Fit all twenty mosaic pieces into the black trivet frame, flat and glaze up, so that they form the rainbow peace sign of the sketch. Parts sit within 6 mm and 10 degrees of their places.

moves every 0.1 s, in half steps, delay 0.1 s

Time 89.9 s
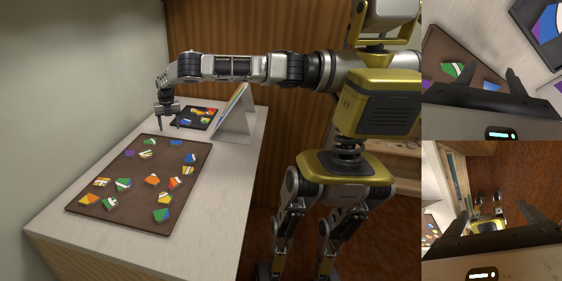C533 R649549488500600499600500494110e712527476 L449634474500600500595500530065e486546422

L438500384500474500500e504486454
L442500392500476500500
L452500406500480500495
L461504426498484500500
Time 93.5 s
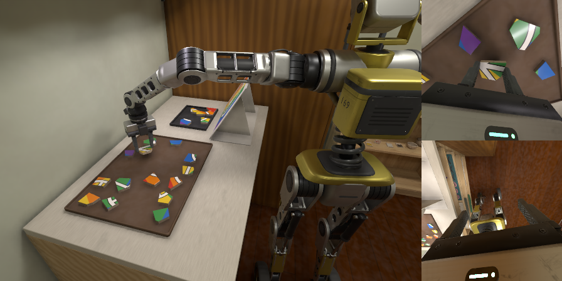C533 R649548488500600499600500494110e712527476 L432635443500600500585500553051e487544414

L520498545500468500500
L533498569500448500500
L543496590500432500500e497504522
L548496604500422500500e497512528
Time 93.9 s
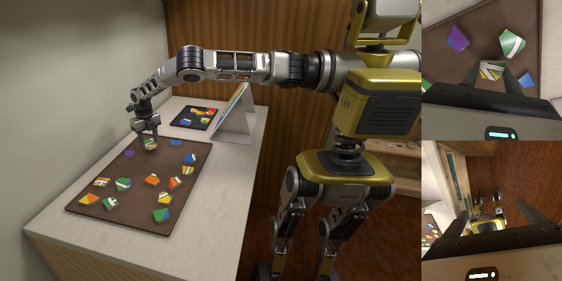C533 R649549488500600499600500494110e712527476 L438635455500600500564500577051e487544417

L552498614500416500500e497520538
L556498618500412500500
L557498622500408500500
L557498622500408500500
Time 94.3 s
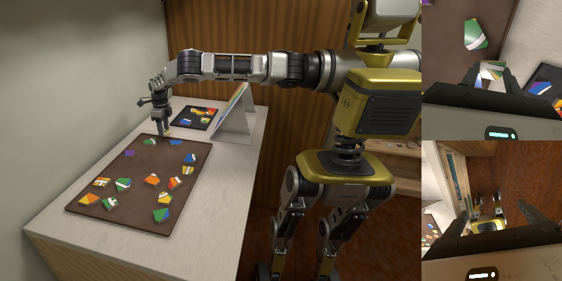C533 R649548488500600499600500494110e712526476 L450634481500600500505500600051e486549428

L557498622500408500500
L557500622500408500500
L555500620500408502500
L552500612502414502500
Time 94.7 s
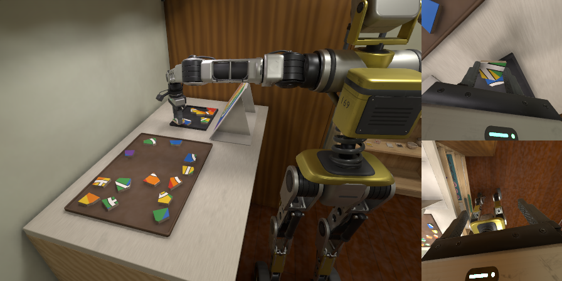C533 R649549488500600499600500494110e712527476 L463634508501600500439501579051e490559447

L546500600502424500500
L537504577500440500500
L528510557500456500500
L515512533500474500500
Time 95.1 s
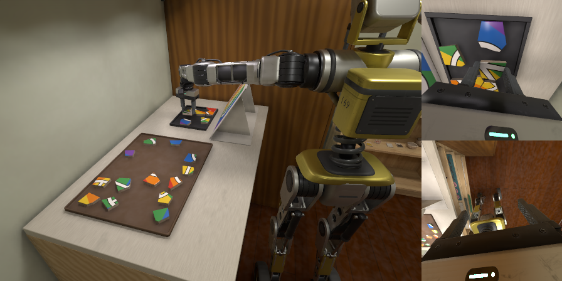C533 R649549488500600499600500494110e712526476 L473635528500600500407500538051e498564463

L505510516502488500500
L502506504
hold
L500500500
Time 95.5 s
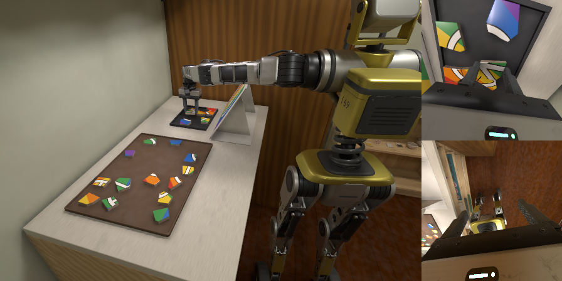C533 R649548488500600499600500494110e712527476 L474637531500600500404500529051e499565465

hold
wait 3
L498502502
L498502504498498500500
L498506504
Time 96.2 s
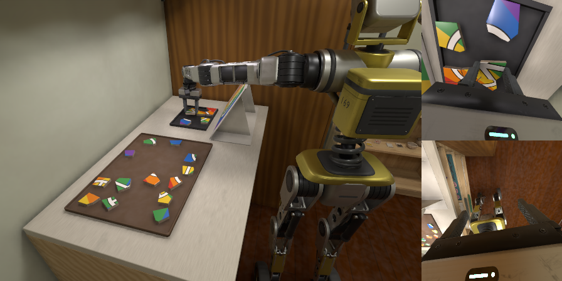C533 R649549488500600499600500494110e712527476 L474637531500600500404500529051e500566466

L498510502500500502500
L498514500
L500516500
L502512500
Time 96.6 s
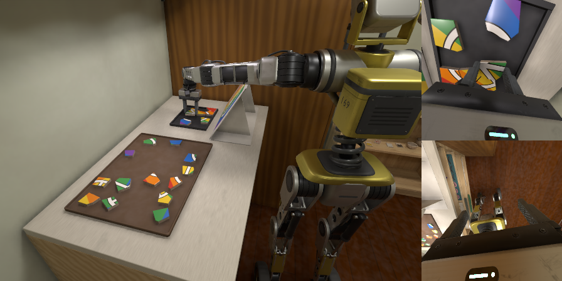C533 R649548488500600499600500494110e712527476 L473639531500600500404500529051e501567467

L502506500
L500502500
hold
hold
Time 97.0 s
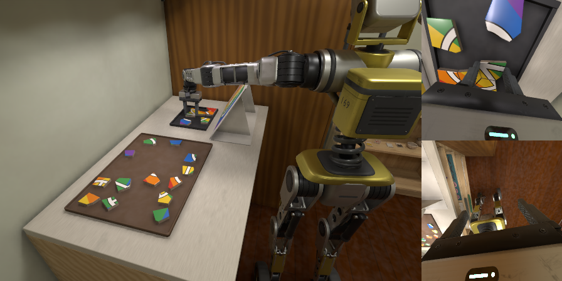C533 R649549488500600499600500494110e712527476 L474641532500600500404500529051e502567468

L500500500500500500514
L500500500500500500507
hold
hold
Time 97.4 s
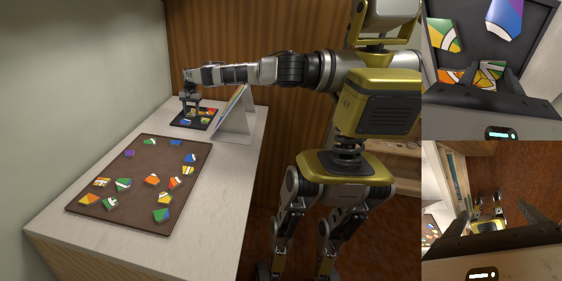C533 R649549488500600499600500494110e712527476 L474641532500600500404500529058e502567468

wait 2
L500492498
L500484496498500500500
L497476484496500500500
L495472470494502502504
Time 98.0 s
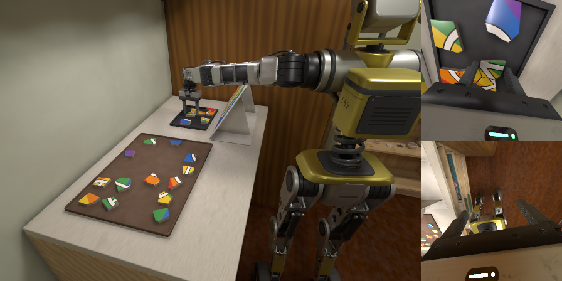C533 R649549488500600499600500494110e712527476 L474638530500600499404500529058e500566466

L488476446492504504500
L485484421490506504500
L480492397488506502500
L477498381488506502500
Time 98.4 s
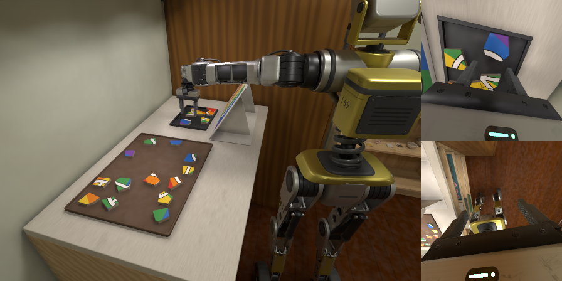C533 R649549488500600499600500494110e712527476 L470634514497600491405500533062e491560451

L475500373486508503500
L477498371486510505500
L477498371486508505500
L475498369484508505500
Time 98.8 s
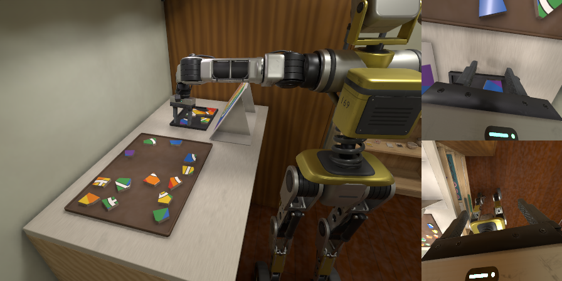C533 R649549488500600499600500494110e712527476 L465633485491598482408499539062e486551431

L475498371484508505500e499462426
L475500371484508505504
L475500371484508505500
L475498371484508507497
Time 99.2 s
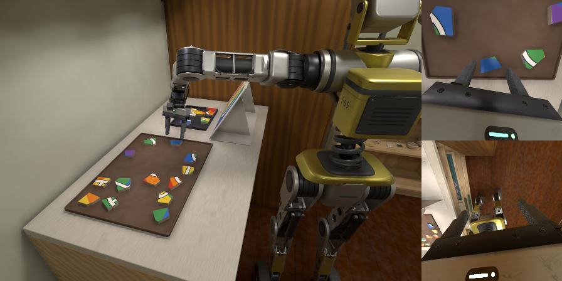C533 R649549488500600499600500494110e712527476 L459633456485594471411500545066e487542415

L475498373486508507500
L475498373486508505500e518464451
L475498373488508506500e520468453
L477498377490508506500e522468457
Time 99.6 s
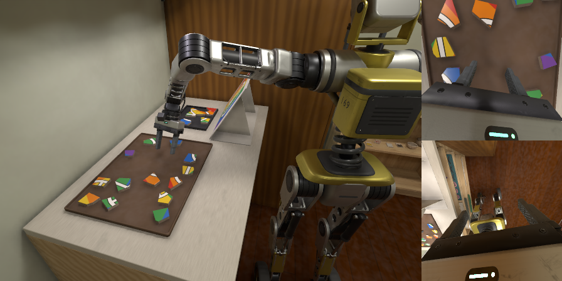C533 R649548488500600499600500494110e712527476 L453633428478590463414500550063e491533404

L478498383490508506500e519472467
L480500397490508506500e517478475
L485504421492506506500e511488484
L490506446494504504500
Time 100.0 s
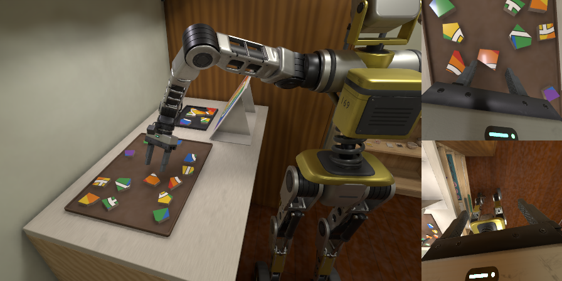C533 R649549488500600499600500494110e712527476 L449633405472586458417500555063e495528398

L493508468496502504500
L497508484
L498506496498500500500
hold
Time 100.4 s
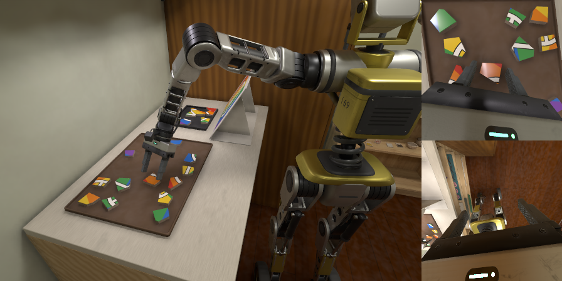C533 R649548488500600499600500494110e712527476 L447635400470585456417500556063e494528398

hold
hold
hold
L500508502
L500516502
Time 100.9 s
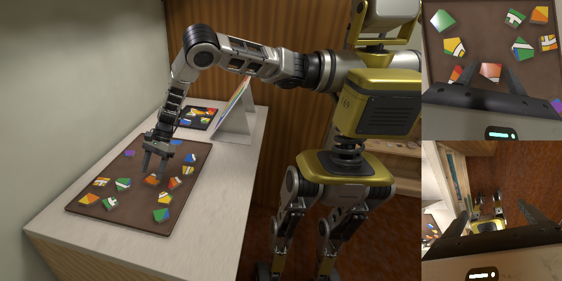C533 R649549488500600499600500494110e712527476 L447636401470585456417500556063e494529399

L500520502500498500500
L500522500
L500516500
L500510500
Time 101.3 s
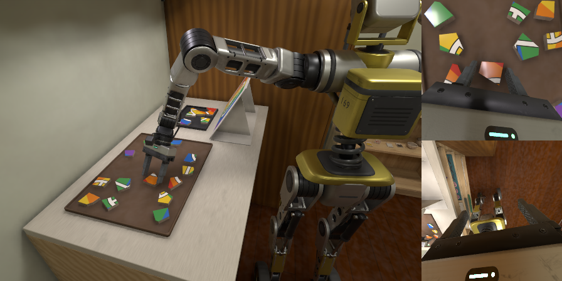C533 R649549488500600499600500494110e712527476 L447640401471585456417500555063e492531401

L500504500
hold
hold
L500500500500500500479
hold
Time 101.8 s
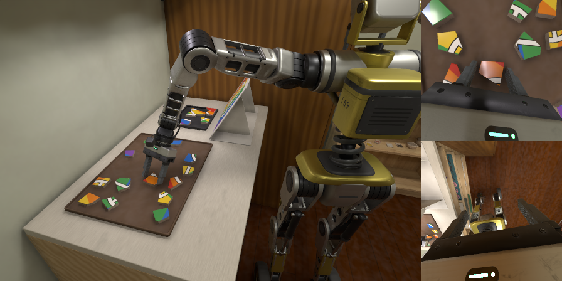C533 R649549488500600499600500494110e712527476 L447640401471585456417500555058e492532401

hold
hold
L500494500
L500486500
L500476500
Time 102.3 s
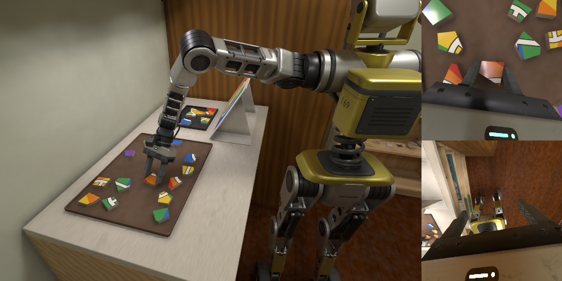C533 R649549488500600499600500494110e712527476 L447640401471585456417500555050e493531401

L500472500
L500476500
hold
L500498500
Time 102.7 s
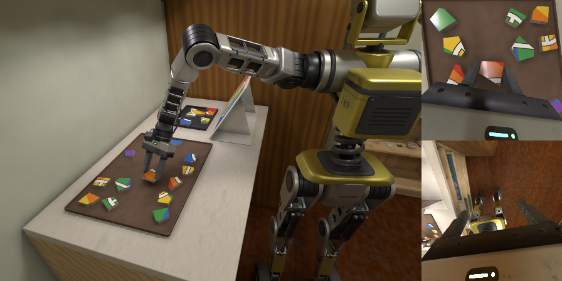C533 R649549488500600499600500494110e712527476 L447634401471585456417500555050e494528399

hold
hold
L502500504500502500500
L502498510500506500500
L505498528500516502500
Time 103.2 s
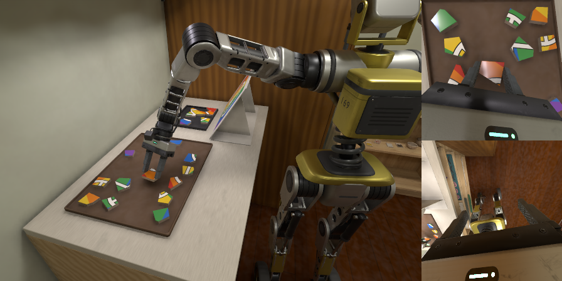C533 R649548488500600499600500494110e712527476 L448634401470585456417500556050e494528399

L508498546500526502500
L513498573500540500500e498500504
L518498597500554498500e496506508
L522498617500564500500e493506514
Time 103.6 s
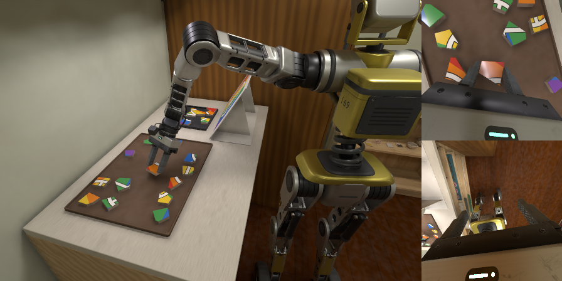C533 R649548488500600499600500494110e712527476 L450634414460585465434500575050e494527400

L525498627500570500500
L527498631500574500500
L527498631502574500500
L527498631502572500500
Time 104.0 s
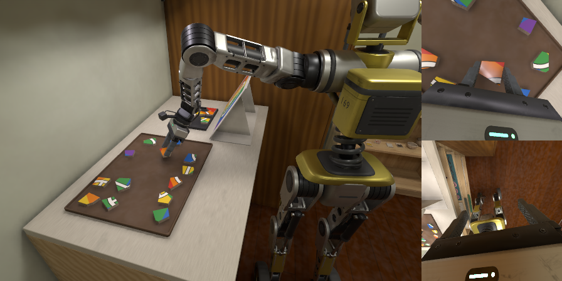C533 R649549488500600499600500494110e712527476 L456633442448585490483500599050e492530405

L527498631500572500500
L529498631500574500500
L529498631500574500500
L529498631502572500500
